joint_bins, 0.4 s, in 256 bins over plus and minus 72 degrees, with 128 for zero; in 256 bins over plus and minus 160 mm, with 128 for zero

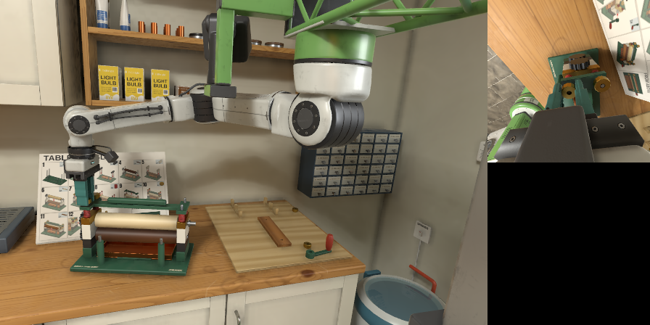R joints -24 91 -101 79 93 -80 25, 687 521 1094, 0 0 -100, 97 -22 0, 24. Torso joints 577. Base. Camera -210 300 1423, 94 -25 -23, -24 -97 6

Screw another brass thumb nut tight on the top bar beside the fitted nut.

129 126 131 128 125 126 208 50 128 128 128 128
